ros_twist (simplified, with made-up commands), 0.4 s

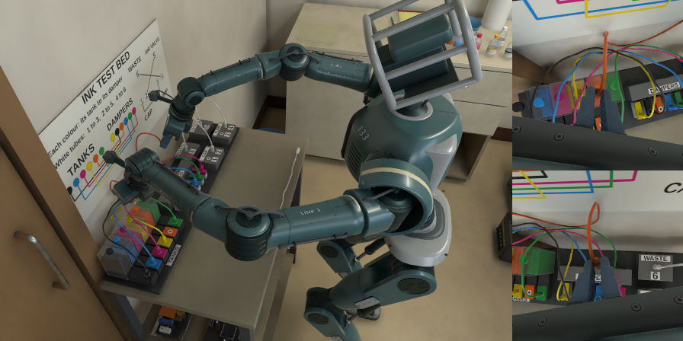R 685 36 190, 49 12 -86, 26 -97 1, 10. L 678 251 182, 46 -19 -87, -41 -91 -1, 10. Base. Camera 142 836 986, 22 -67 -71, -96 -28 -3

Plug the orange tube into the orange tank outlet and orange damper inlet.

right_twist: {linear: {x: -0.131, y: 0.074, z: -0.085}, angular: {x: 0.09, y: -0.41, z: -0.18}}
right_gripper: {position: 0.000}
left_twist: {linear: {x: -0.141, y: -0.013, z: -0.085}, angular: {x: -0.17, y: -0.41, z: 0.17}}
left_gripper: {position: 0.000}
cmd_vel: {linear: {x: 0.000, y: 0.000}, angular: {z: 0.000}}
